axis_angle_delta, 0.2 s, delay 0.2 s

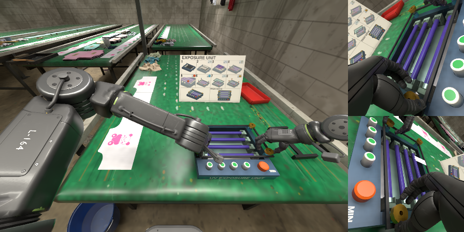R 388 -363 72, 0 -1 -100, 58 82 0, 35, tips 6 13 104, 20 59 105, 5 60 105, -8 34 55, -18 33 50. L 390 -114 72, -1 0 -100, -82 58 0, 33, tips 21 -14 105, 20 -60 105, 5 -60 105, -8 -34 56, -18 -33 50. Base. Head 0 42. Camera 136 -4 476, 74 0 -67, 0 -100 0

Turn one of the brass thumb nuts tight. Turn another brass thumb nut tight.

right position: -2.5 -1.3 0.0; rotation: 0.72 0.69 -0.07 0.3; gripper: 2.8; thumb: 0.9 0.7 0.0; index: 0.0 0.1 0.0; middle: 0.0 0.0 0.0; ring: 0.0 0.0 0.0; little: 0.0 0.0 0.0
left position: -1.3 2.8 -0.1; rotation: 0.07 -0.99 0.13 0.3; gripper: 2.8; thumb: -0.9 -0.6 -0.1; index: 0.0 0.0 0.0; middle: 0.0 -0.1 0.0; ring: 0.0 0.0 0.0; little: 0.0 0.0 0.0
base: 0.0 0.0 0.1
head: -0.1 0.0
